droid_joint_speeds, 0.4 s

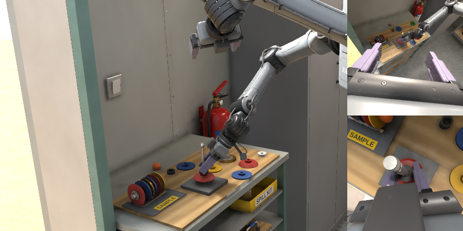R joints 41 62 -80 107 -14 -50 102, 513 -324 89, 65 -10 -75, -16 -99 0, 34. L joints 110 46 -80 85 -64 51 -110, 537 119 613, -3 -84 -54, -100 -2 9, 94. Torso joints 758. Base. Camera 773 1344 835, -9 -95 -30, -99 12 -7

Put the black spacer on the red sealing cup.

[0.00, 0.00, 0.00, 0.00, 0.01, 0.00, -0.01, 0.49, 0.00, 0.00, 0.00, 0.00, 0.00, 0.00, 0.00, 0.00, 0.000, 0.000, 0.000, 0.000]
